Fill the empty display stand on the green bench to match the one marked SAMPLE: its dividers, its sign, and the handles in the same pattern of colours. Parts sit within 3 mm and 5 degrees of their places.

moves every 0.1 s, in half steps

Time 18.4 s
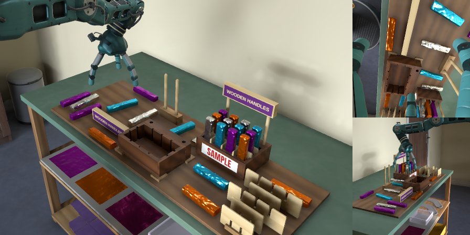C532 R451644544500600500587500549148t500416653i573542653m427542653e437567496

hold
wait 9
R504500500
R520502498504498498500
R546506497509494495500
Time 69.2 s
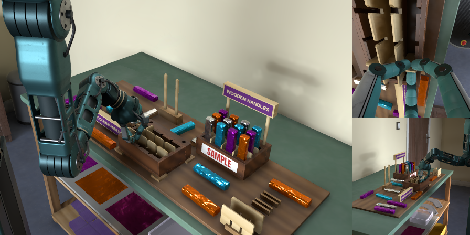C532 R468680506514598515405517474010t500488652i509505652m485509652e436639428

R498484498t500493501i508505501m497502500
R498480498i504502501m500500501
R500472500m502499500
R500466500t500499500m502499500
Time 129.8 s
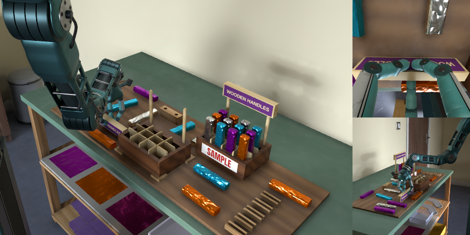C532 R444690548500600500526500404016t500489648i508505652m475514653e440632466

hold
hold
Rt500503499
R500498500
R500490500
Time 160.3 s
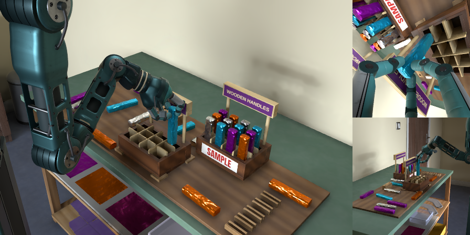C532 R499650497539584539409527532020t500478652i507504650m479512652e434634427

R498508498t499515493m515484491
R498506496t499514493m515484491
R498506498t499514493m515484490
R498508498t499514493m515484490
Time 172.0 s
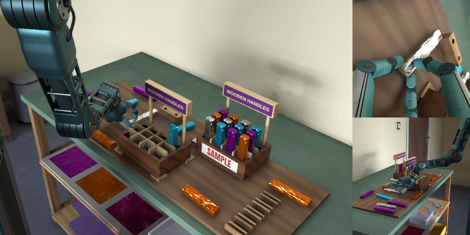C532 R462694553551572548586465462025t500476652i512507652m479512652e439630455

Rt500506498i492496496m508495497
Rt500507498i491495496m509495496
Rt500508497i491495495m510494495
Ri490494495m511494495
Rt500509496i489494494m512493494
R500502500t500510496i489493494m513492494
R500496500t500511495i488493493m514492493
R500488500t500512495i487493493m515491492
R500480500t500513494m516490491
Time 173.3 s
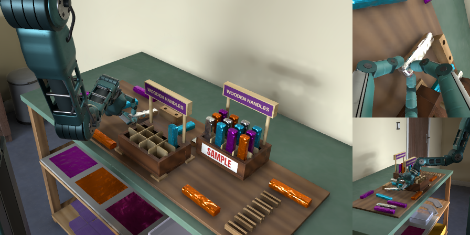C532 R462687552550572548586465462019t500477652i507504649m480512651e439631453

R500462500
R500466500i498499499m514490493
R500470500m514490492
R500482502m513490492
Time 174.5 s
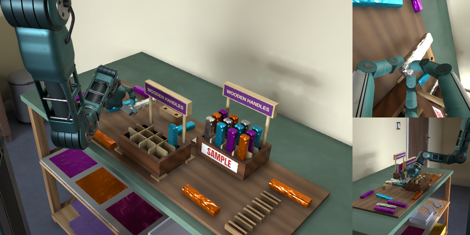C532 R463674546550565558586454478019t500477652i507504649m480512651e438633444

R512452430501448452500t499515493i496498498m515485490
R512448428498446446500t499516492i494497496m517484488
R512448428496446444500t499517492m518483488
R513448432494446442500t499517492i494497497m518483488
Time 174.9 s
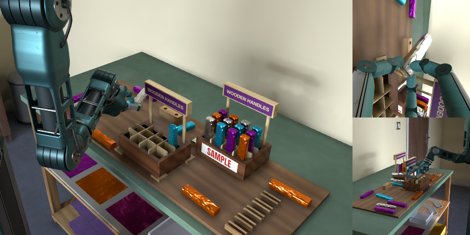C532 R465662531543548576565425510019t500477651i506504649m480511651e435634426

R515448436489448439500t499517492m518483488
R519450437483450438500t499517492i495497498m518483488
R522452443479452438500t499517491i496498498m518483487
R522456449477454438500t499518491m518482487
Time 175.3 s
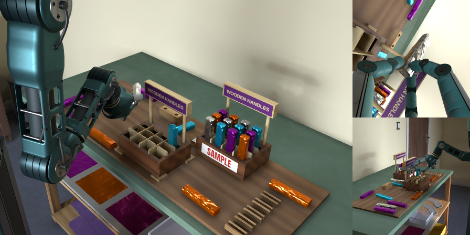C532 R468651518530540586517409537018t500477651i506504649m480511651e430632417

R526462459473458439500t499517492m518483488
R528466467469460439500t499516492m517483488
R534470476465460440500t499516492i497498499m517483488
R538476484461460442500t499517492m518482488
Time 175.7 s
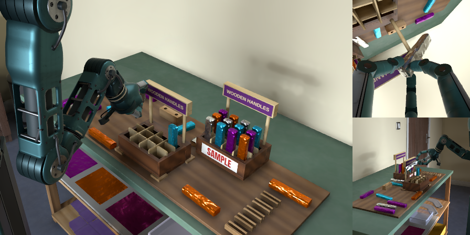C532 R474644510522549585463424553018t500477651i506504649m480511651e429632417

R541482489458462444500t499517492m518482487
R544484495452464447500t499517492m518482487
R542486499448466451500t499517492m517482488
R538490500445466454500t499517492m517482488
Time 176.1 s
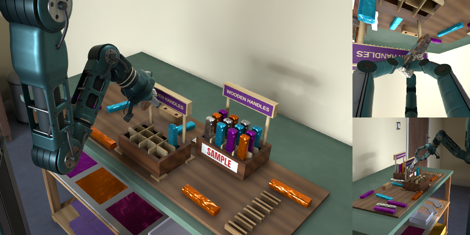C532 R482641507522568570425466557018t500477651i506504650m480511651e435634428

R532492500444466452500t499517492m517482488
R528494499446468452500t499517492i498499499m517481487
R522500498453472455500t499517492m517481487
R516510498460478462500t499517492m517481487
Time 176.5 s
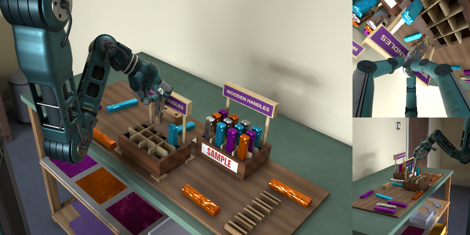C532 R489640506534582545410515540019t500477651i506504650m480511651e437634436

R508530499475486477500t499517492m517481488
R502544500t499514493i499500499m514484490
R500532498t499511495i501500500m511486493
R500512498t499512495m512486492
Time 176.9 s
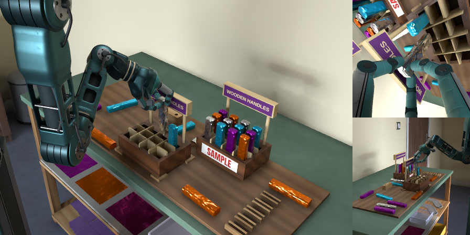C532 R490647506540583538410529532019t500477651i507504649m480511651e436634432

Rt499513494m513485491
R500500500t499513494m513485491
Rt499513494m513486491
R500502500502500498500t499513494m513486491
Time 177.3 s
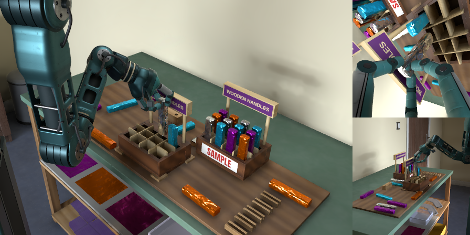C532 R490647506540583539410529533020t500477651i507504650m480511651e436634432

R500504500t499513494m513486491
R500508500t499513494m513486491
R500508500t499513494m513486492
R500508500500502500500t499513494m513486492
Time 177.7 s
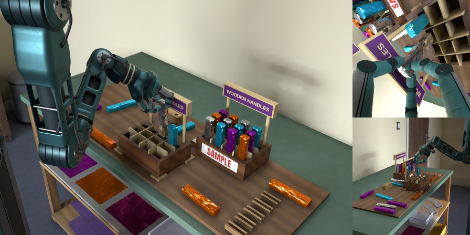C532 R490649506541582539410529533020t500477651i507504650m480511651e436634431

R500508500t499513494m513486492
R498508500t499513494m513486491
R498508498t499513494m513486491
R498508496t499513494m513486492
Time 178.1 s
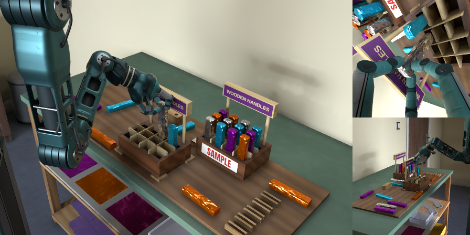C532 R490651506541582539410529533020t500477651i507504650m480511651e436634430

R498506496t499513494m513486492
R498506498t499513494m513486492
R498508498t499513494m513486492
R498508498t499513494m513486492
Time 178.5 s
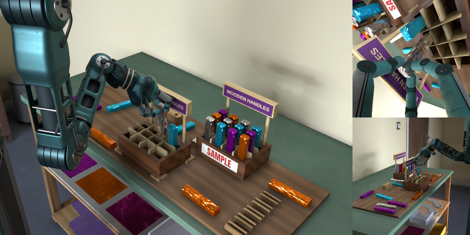C532 R490652505541582539410529533020t500477651i507504650m480511651e435634429

R500508498t499513494m513486492
R500508500t499513494m513486492
R500508500t499513494m513486492
R500506500t499513494m513486492
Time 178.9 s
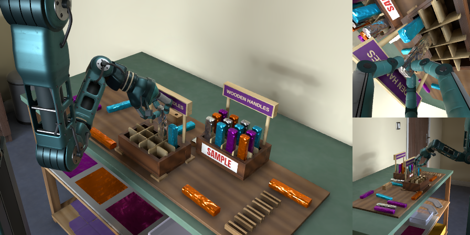C532 R490654505541582539410529533020t500477651i507504650m480511651e435634428

R502506502t499513494m513486492
R502506502t499513494m513486492
R502504502t499513494m513486492
Rt499513494m513486492
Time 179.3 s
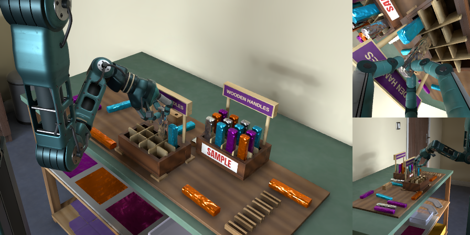C532 R490655505541582539410529533020t500477651i507504650m480511651e435634428

Rt499513494m513486492
Rt499513494m513486492
Rt499513494m513486492
R500502500t499513494m513486492
R500510500t499513494m513486492
R500520500t499513494m513486492
R500528500t499513494m513486492
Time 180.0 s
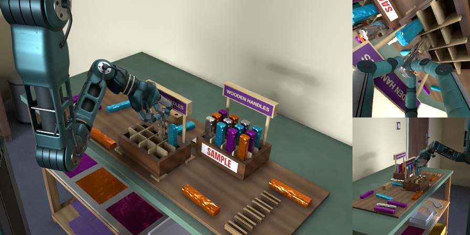C532 R490658506541582539410529533020t500477651i507504650m480511651e435634428

R500532500t499513494m513486492
R500534500t499513494m513486492
R500532500t499513494m513486492
R500524498t499513494m513486492
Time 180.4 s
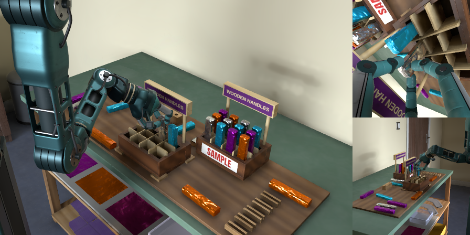C532 R490665506541582539410529533020t500477651i507504650m480511651e435634426

R500516498t499513494m513486492
R500512500t499513494m513486492
R500508500t499513494m513486492
Rt499514494i499499500m513485491
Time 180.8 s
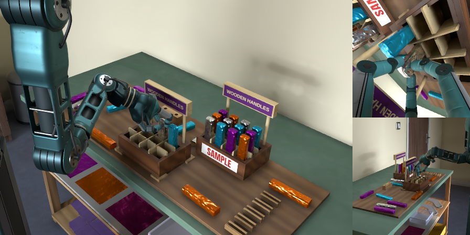C532 R490667506542582539411529534020t500477651i508504650m480511651e435634425

Rt499516493i498498500m515483490
Rt499517492i496497498m517482488
Rt499518491i495497497m518482487
R500500500500500500500t499518491m518481487
Rt499517492m518482488
Rt499516492m516482488
Rt499517492i496497498m516482488
Rt499514493i497498498m515485490
Rt500506498i499499500m506493497
Rt500499500i501500500m500500501
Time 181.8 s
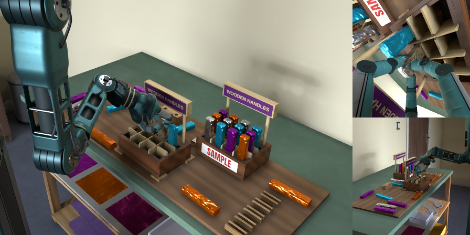C532 R490667505542582539411530534020t500477651i507504650m480512651e435634425

Rt500499500i501501500m499500500
hold
hold
hold
R500502500t500497499i504502500m497501499
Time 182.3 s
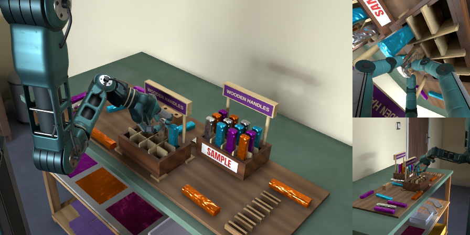C532 R490667505542582539411529534024t500475651i509505650m478513651e435634425

Rt500496499
Rt500496500m497502500
R500498502t500498501i504503501m499501501
R500496500t500500501i510506502
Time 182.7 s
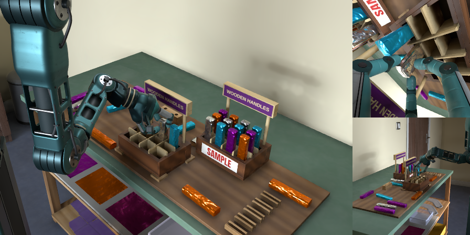C532 R490667506542582539411530534032t500470651i514508650m475514651e435634425

R500494500t500501501i511507502m500500501
R500492500m500500501
R500490500i505503501
R500490500
